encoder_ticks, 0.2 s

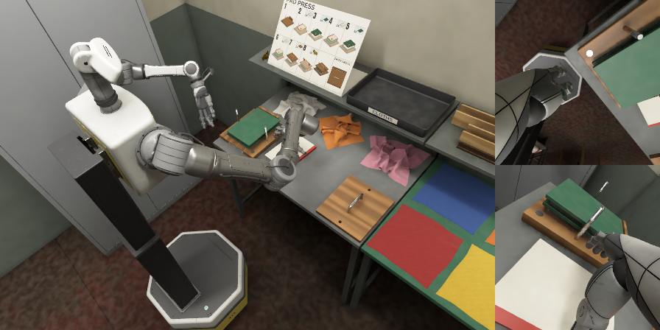R joints 41 31 -43 71 81 -65 -59, 662 -156 829, -1 0 -100, 8 100 0, 104, tips 6 -38 115, 25 140 114, 6 140 115, -11 140 112. L joints 38 59 -52 95 -75 71 -58, 503 145 996, -10 -95 -30, 23 -31 92, 21, tips 30 -105 101, 29 -155 105, 6 -128 133, -19 -157 105. Torso joints 851. Base. Camera -156 -923 2050, 38 53 -76, 70 -70 -14
2518,2397,1562,2858,2971,1306,1372,104,6,-38,115,25,140,114,6,140,115,-11,140,112,2479,2717,1453,3126,1192,2851,1390,21,30,-105,101,29,-155,105,6,-128,133,-19,-157,105,851,0,0,2048

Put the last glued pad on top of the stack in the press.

2513,2378,1559,2816,2969,1324,1337,104,6,-39,115,25,140,115,6,140,115,-11,140,112,2479,2717,1453,3125,1192,2851,1389,21,31,-104,101,29,-155,104,6,-128,133,-19,-156,105,851,0,0,2048
